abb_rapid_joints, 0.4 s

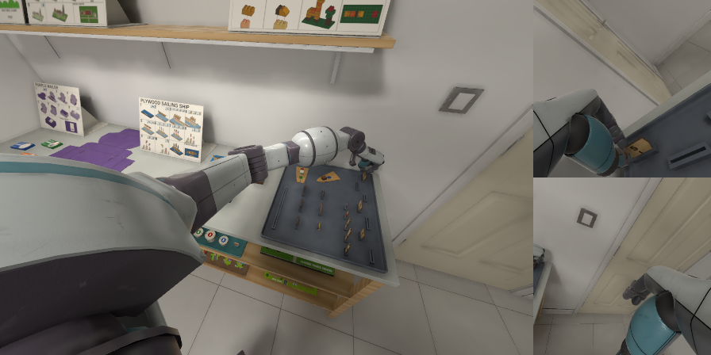R joints 109 56 -51 119 -108 102 -127, 648 -246 496, 0 0 -100, 100 0 0, 119, tips 21 -14 152, 30 130 154, 6 130 155. L joints 81 31 -55 60 69 -43 -37, 985 216 50, 31 8 -95, -65 74 -15, 0, tips 21 -49 153, 25 -68 154, 9 -54 85. Torso joints 474. Base. Head 48 44. Camera 175 61 640, 49 53 -69, 74 -68 0
T_ROB_R: MoveAbsJ [108.7,56.1,-50.7,118.8,-108.2,102.4,-127.1], vmax, fine, tool0;
T_ROB_R: g_MoveTo 119.0;
T_ROB_R: Set_thumb [21.3,-13.6,151.9];
T_ROB_R: Set_index [30.0,129.6,153.6];
T_ROB_R: Set_middle [5.7,130.3,154.5];
T_ROB_L: MoveAbsJ [81.3,30.7,-55.1,60.4,69.2,-42.7,-36.7], vmax, fine, tool0;
T_ROB_L: g_MoveTo 0.0;
T_ROB_L: Set_thumb [21.3,-48.8,153.0];
T_ROB_L: Set_index [24.9,-67.8,154.5];
T_ROB_L: Set_middle [8.9,-53.8,84.5];
Set_torso [474.3];
Set_base [0.0,0.0,0.0];
Set_head [47.5,44.0];

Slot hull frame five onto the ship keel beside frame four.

T_ROB_L: MoveAbsJ [81.6,31.1,-55.0,61.3,68.9,-43.4,-36.0], vmax, fine, tool0;
T_ROB_L: Set_thumb [22.1,-53.9,151.7];
T_ROB_L: Set_index [25.6,-62.8,152.8];
T_ROB_L: Set_middle [8.9,-54.8,81.5];
Set_base [0.1,0.2,0.0];
